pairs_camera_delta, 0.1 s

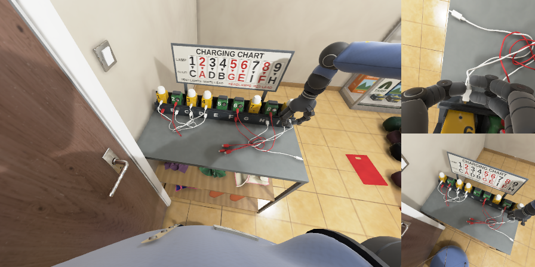R 485 -53 811, 1 63 77, -100 -3 3, 4, tips 0 -15 158, 15 11 159, -15 13 159. Base. Camera 709, -1 -62 -79

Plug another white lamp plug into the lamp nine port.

position x=+5 y=-17 z=+17 rotation rx=+0.5 ry=+2.4 rz=+3.2 grip=-4 thumb thumb_x=+0 thumb_y=+14 thumb_z=-9 index index_x=+0 index_y=-11 index_z=-7 middle middle_x=+0 middle_y=-13 middle_z=-7 | base forward=+0 left=+0 turn_left=+0.0
